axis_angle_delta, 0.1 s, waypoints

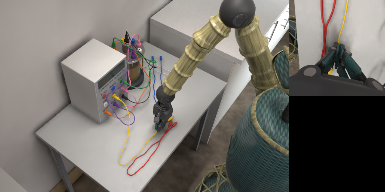R 531 -53 27, 3 6 -100, 90 -43 0, 3. Base. Camera 357 805 1283, 19 -62 -76, -95 -31 2

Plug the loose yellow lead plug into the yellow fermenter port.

position: 2.5 1.8 0.1; rotation: 0.33 -0.58 0.75 0.8; gripper: 0.0
base: 0.0 0.0 0.0
